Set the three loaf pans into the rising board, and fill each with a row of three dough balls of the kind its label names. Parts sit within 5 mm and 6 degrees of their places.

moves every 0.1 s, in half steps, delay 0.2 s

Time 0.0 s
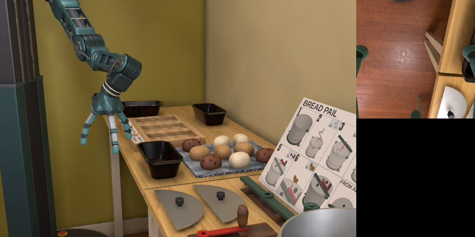C513 R444592569500600500599500486148t500416653i573542653m427542653e423523619

hold
Rt500498499i502501499m498501499
Rt500491495i508505495m492505495
Rt500483489i515509490m485509490
Rt500480486i519511487m481511487
Rt500483488i515509489m485509489
Rt500491493
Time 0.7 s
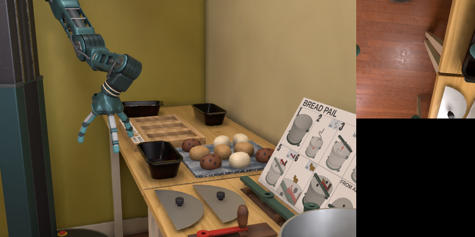C513 R444592569500600500599500486148t500400643i586550644m414550644e423523619

Rt500498497
hold
Rt500504503i500500499m500500499
R499500498497502499500t500507506i494496503m506496503
R499500492495506498500t500511509i489494507m511494507
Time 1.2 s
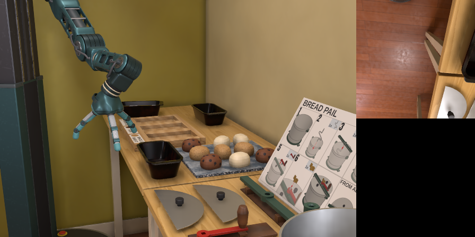C513 R444592569500600500599500486148t500392636i595555638m405555638e423523619

R498502484490512497500t500503501i496497503m504497503
R497502475483518496500t500512506i484491509m516491509
R495502470478522493500t500502502i498499502m502499502
R494502466478526491500t500500501i498499501m502499501
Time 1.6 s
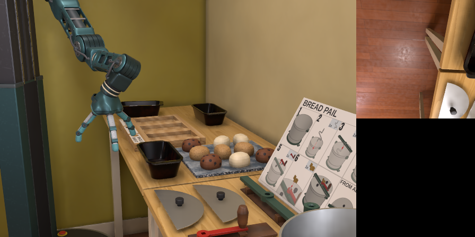C513 R444592566502600492597496477148t500402643i585549644m415549644e422524619

R491502465478528491500t500497499i499500501m501500501
R491498465476528492500t500510504i484491507m516491507
R488496468478528493500t500501501i501501500m499501500
R483496472480530492500
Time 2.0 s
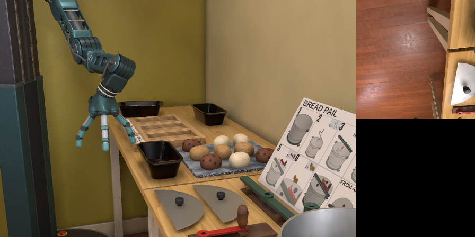C513 R442592559504597477592487462148t500403644i581547646m419547646e419526620

R482496475480532492500
R482494475478532493500
R481492473480530492500
R481492473479530491500
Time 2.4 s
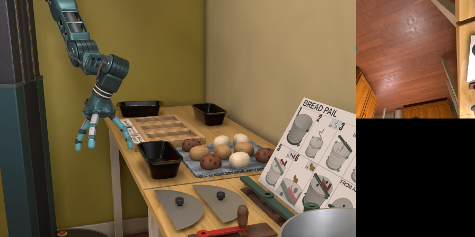C513 R439591552502592461580475445148t500404645i583548646m417548646e416529621

R480492475479530491500
R479492478479530491500
R475490479482530492500
R476488481482532492500
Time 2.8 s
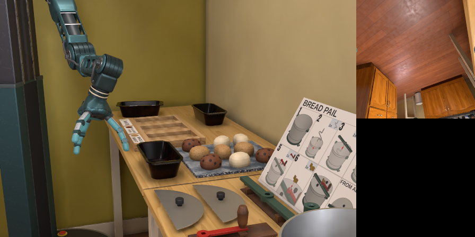C513 R435589546497585447563460433148t500404645i583548646m417548646e413531622

R475490484481532490500
R473490485481532490500
R472490487484532491500
R472490489484532491500
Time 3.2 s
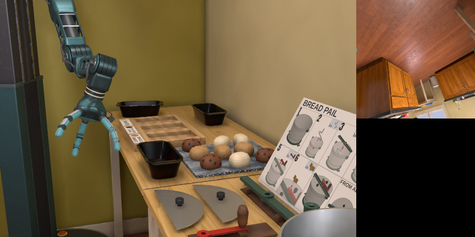C513 R428586541488576436540445427148t500404645i583548646m417548646e411533623

R471490492483532489500
R471490492483532489500
R470490494485532489500
R469490497485532489500
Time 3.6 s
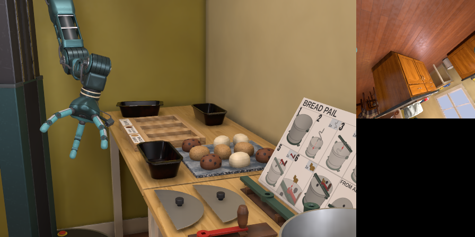C513 R422584539478570432520435427148t500404645i583548646m417548646e408536624

R470490499485532489500
R472490500487532488500
R471492502487532488500
R470494505487532488500
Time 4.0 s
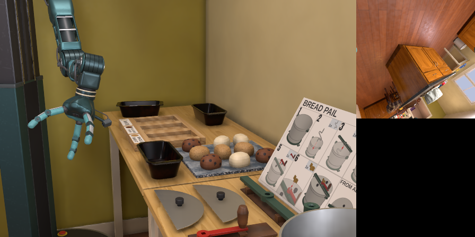C513 R415582539467565431497427432148t500404645i583548646m417548646e405538626

R470494507487534488500
R471494509487534488500
R473496508489532487500
R474496510489532487500
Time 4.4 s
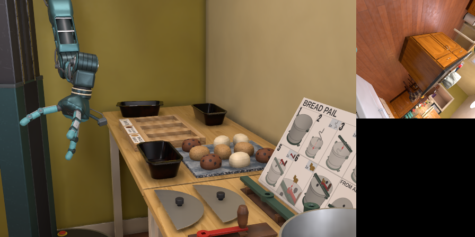C513 R408580540455562435471421445148t500404645i583548646m417548646e403540628

R474496512489534487500
R475496514491532486500
R476498515490532485500
R476498515490532485500
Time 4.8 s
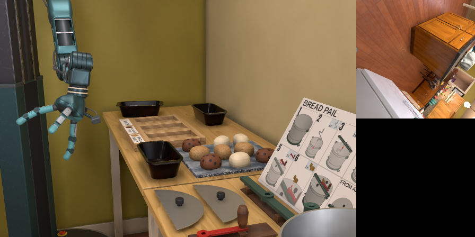C513 R403579542447561442454421459148t500404645i583548646m417548646e400541629

R478500517491534486500
R479500518491534486500
R482500520492532484500
R484502521492532484500
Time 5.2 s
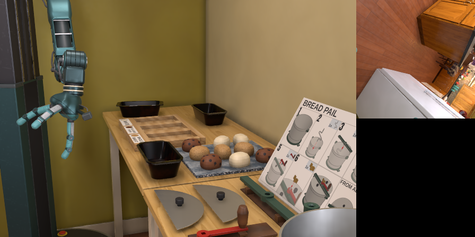C513 R397579546440564451437425479148t500404645i583548646m417548646e398543631

R484502521492532484500
R486502520492532484500
R489502521493532481500
R491502521493532481500
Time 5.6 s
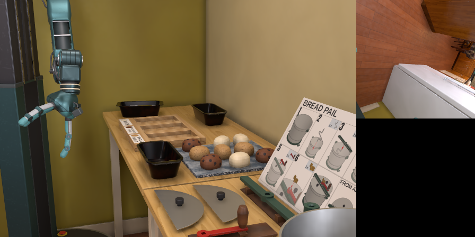C513 R394580551438569462426433500148t500404645i583548646m417548646e396545634

R491504522493532481500
R493504522496532482500
R496502517497524486500
hold
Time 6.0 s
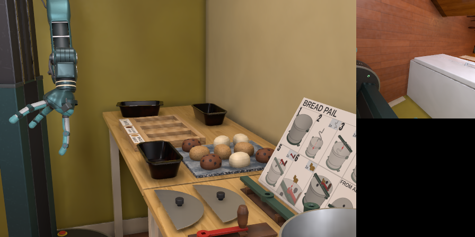C513 R392581556440576473420445523148t500404645i583548646m417548646e394546636

hold
R500500500500502500500
R499502509497514493500
R500502517494524485500
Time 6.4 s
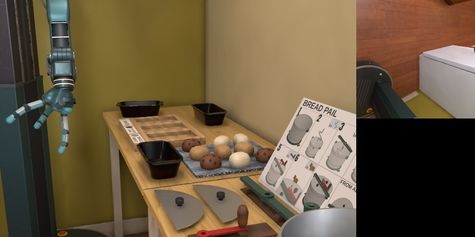C513 R392581558442578477419449530148t500404645i583548646m417548646e393547637

R499502522495530481500
R499502522497532480500
R503502520496532478500
R507502519496530478500
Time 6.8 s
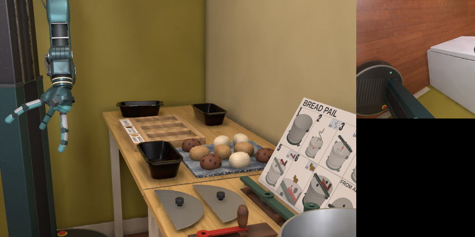C513 R392582562449585486422461548148t500404645i583548646m417548646e392548639

R508500521497530480500
R510500520496530478500
R511498517496530478500
R511498517498530477500
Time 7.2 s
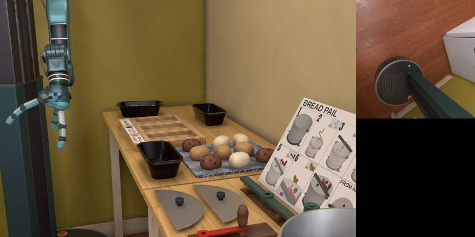C513 R394582566460591493429473565148t500404645i583548646m417548646e390549642

R513498517500528477500
R514496514497528475500
R516494513497528475500
R516492515499528475500
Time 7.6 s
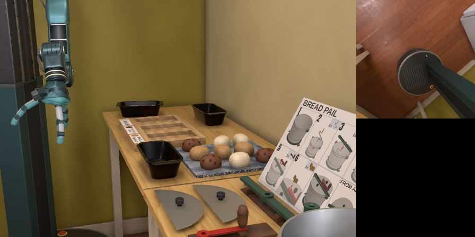C513 R397581570478597499443488581148t500404645i583548646m417548646e389550644

R516492513500526477500
R514492510499522481500
R513494506499516485500
R508496504500510489500
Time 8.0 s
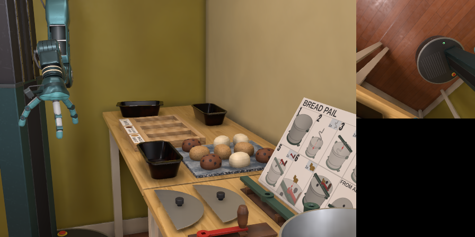C513 R401580573493600500457497590148t500404645i583548646m417548646e387551647

R503498503
R501498502499502498500
hold
hold
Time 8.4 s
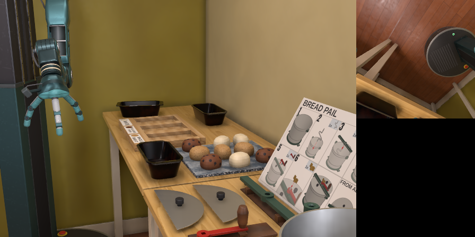C513 R402579573500600500463500593148t500404645i583548646m417548646e387552648

hold
R499510498e501508497
R499524498e501524497
R500538500e500538500
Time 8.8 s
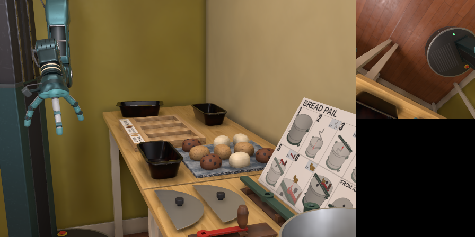C513 R402580573500600500463500593148t500404645i583548646m417548646e387552648

R500548500e501544502
R500554500e500544504
R500548500e501542502
R501540502e500540500
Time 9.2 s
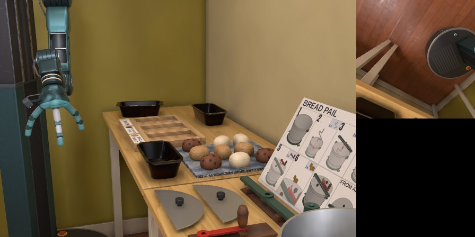C513 R402590573500600500463500593148t500404645i583548646m417548646e387561648

R501538502e500540500
R500538500e499540498
R500532500e500540496
R500522500e502532493
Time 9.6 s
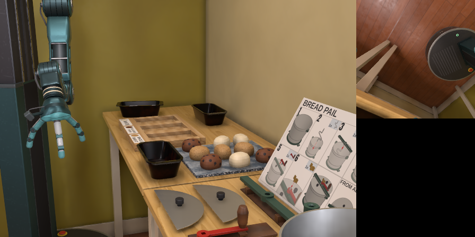C513 R402599573500600500463500593148t500404645i583548646m417548646e387570648

hold
hold
hold
hold
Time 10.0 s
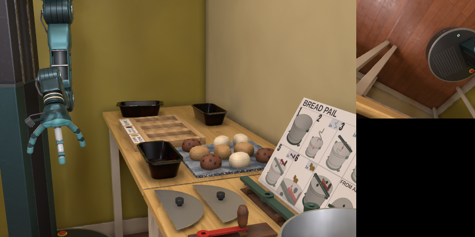C513 R402602573500600500463500593148t500404645i583548646m417548646e387574648

hold
B502500503
R500500500 B510500514
B521501530
B532501545
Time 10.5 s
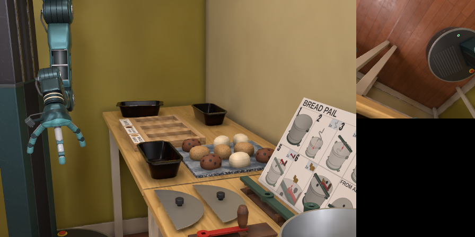C513 R403602573500600500462500593148t500404645i583548646m417548646e389574648

R511502502 B541502556
B548503565
B551503571
B550503569
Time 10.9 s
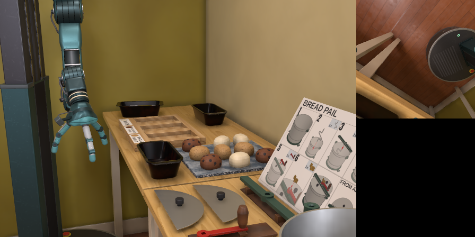C513 R433602579500600500449500586148t500404645i583548646m417548646e410574651

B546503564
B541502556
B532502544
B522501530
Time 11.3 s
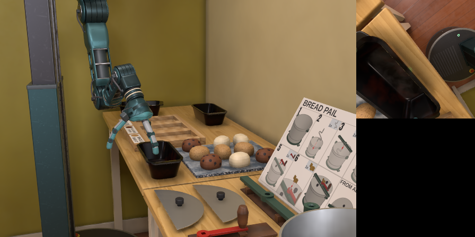C513 R473602595500600500433500574148t500404645i583548646m417548646e434574660

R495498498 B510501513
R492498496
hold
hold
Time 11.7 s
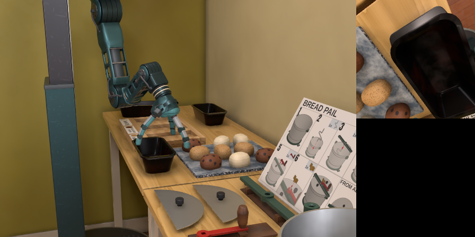C513 R487602602499600500428500569148t500404645i583548646m417548646e441574663

hold
hold
R494500517499500498500 B500500500
R483500534498498494500
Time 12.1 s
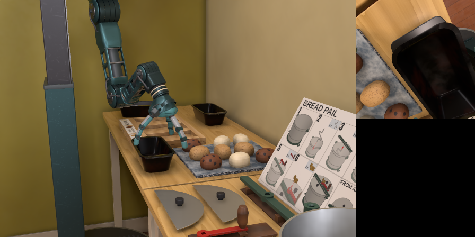C513 R486602602500600500428500569148t500404645i583548646m417548646e441574663

R475502548495496491500
R474502557494496489500
R478502551495498491500
R486502537496498495500
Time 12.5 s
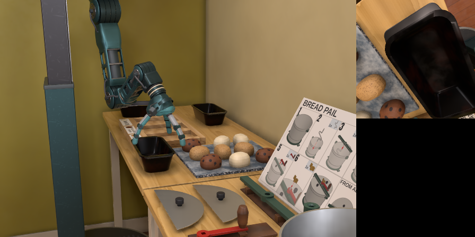C513 R482602610505600497427505568148t500404645i583548646m417548646e434577674

R494502517
hold
hold
R500500500
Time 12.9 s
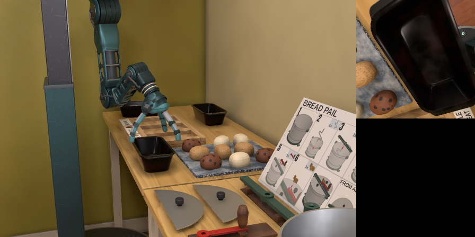C513 R480602616508600495426510567148t500404645i583548646m417548646e430578679

R501502502
R498520501502504499500
R496540500501506497500
R497546499501506497500
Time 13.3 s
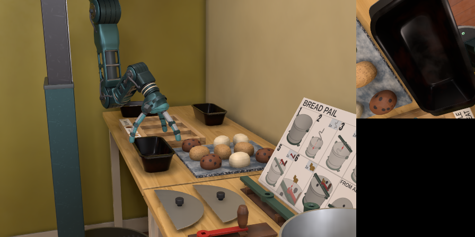C513 R480603616508600495426509567148t500404645i583548646m417548646e430578680

R500544500i498499501m502499501
R500534500t500504502i494497503m506497503
R500524500t500502501i499499501m501499501
R500512500t500503501i496498502m504498502
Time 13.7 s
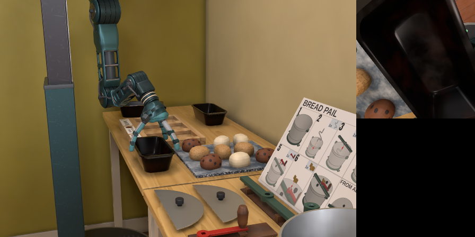C513 R479612616509600496429509569148t500404645i582548646m418548646e427578683

Rt500499500i502501499m498501499
Rt500499500
R500500500t500500501m501500501
Rt500507505m507496505
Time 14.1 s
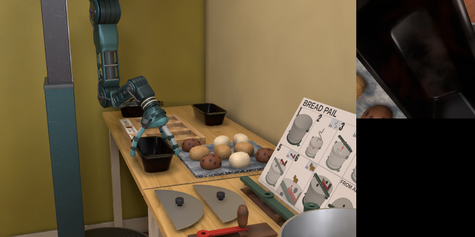C513 R479615616509599496429510569148t500406647i581547647m419547647e427578684

Rt500513506m510494505
Rt500512504m511494504
Rt500509502
Rm505497501
hold
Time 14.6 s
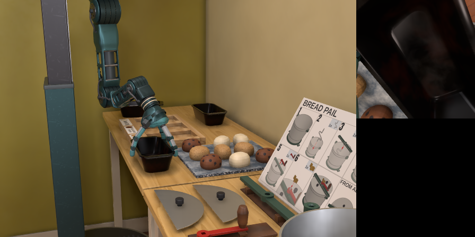C513 R479615616509599496429510569148t500418652i582547646m428541651e427578684

Rt500495499i497498502m504498502
Ri492496504m508495503
Rt500500501i488493506m513493504
R500498500t500504501i487493506m514492503
R500490500t500508503i485491507m515491502
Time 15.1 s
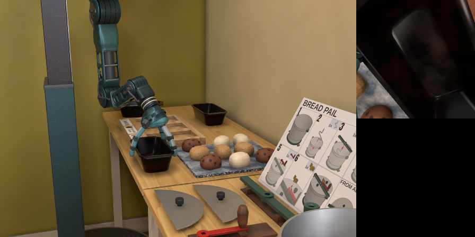C513 R479614616509599496429510569148t500416652i581547647m433539653e427578684

R500476500
R502460499498496501500
R502452499498494501500
R500464500500494500500
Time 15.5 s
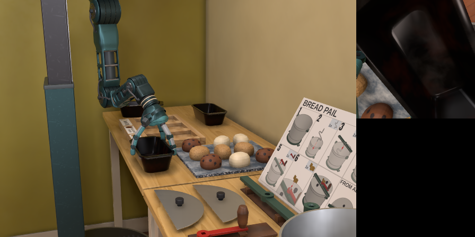C513 R479611616509600496428509569141t500421654i578545648m442534654e428578683

hold
R500496500
hold
R501494502
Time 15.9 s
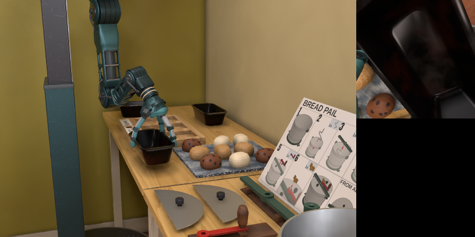C513 R479606616509599496426510567141t500421654i578545648m442534654e429578681

R504472505499496503500
R506450511499488503500
R515452524501478502500
R524466540501468502500
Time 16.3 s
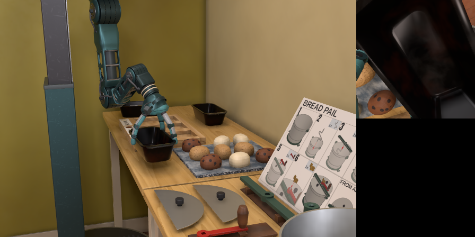C513 R480600617509600496423509564141t500421654i578545648m442534654e430578679

R524480548501464502500
R521488552501464502500
R519494551501464502500
R519496551501464502500
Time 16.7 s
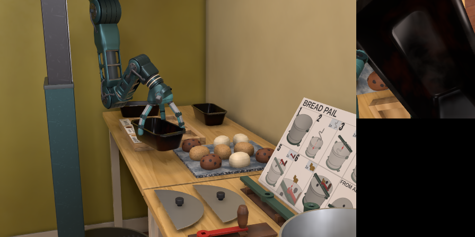C513 R485595627508600498410508542141t500421654i578545648m442533654e432578678

R517498551501464502500
R515498552503464501500
R513498553503464501500
R511498553502464499500
